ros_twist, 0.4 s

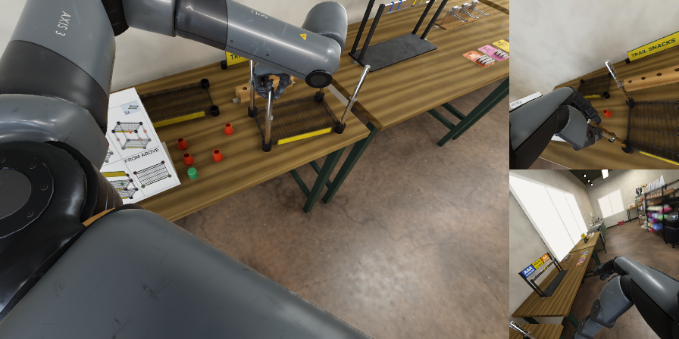R 466 -345 410, 59 61 -53, 72 -70 0, 96, tips 17 -13 122, 29 106 123, 6 107 125, -18 107 121. L 564 225 236, 3 0 -100, -6 -100 0, 7, tips 17 -35 123, 24 -57 124, 6 -60 124, -13 -40 61. Base. Camera 111 33 642, 47 25 -85, 47 -88 0

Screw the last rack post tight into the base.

right_twist: {linear: {x: 0.000, y: 0.000, z: 0.000}, angular: {x: 0.00, y: 0.00, z: 0.00}}
right_gripper: {position: 0.096}
right_thumb: {thumb_x: 0.000, thumb_y: 0.000, thumb_z: 0.000}
right_index: {index_x: 0.000, index_y: 0.000, index_z: 0.000}
right_middle: {middle_x: 0.000, middle_y: 0.000, middle_z: 0.000}
right_ring: {ring_x: 0.000, ring_y: 0.000, ring_z: 0.000}
left_twist: {linear: {x: -0.001, y: 0.000, z: 0.000}, angular: {x: 0.02, y: 0.01, z: -0.39}}
left_gripper: {position: 0.000}
left_thumb: {thumb_x: 0.000, thumb_y: -0.003, thumb_z: 0.000}
left_index: {index_x: 0.000, index_y: 0.000, index_z: 0.000}
left_middle: {middle_x: 0.000, middle_y: 0.003, middle_z: 0.000}
left_ring: {ring_x: 0.000, ring_y: -0.003, ring_z: -0.009}
cmd_vel: {linear: {x: 0.000, y: 0.000}, angular: {z: 0.000}}
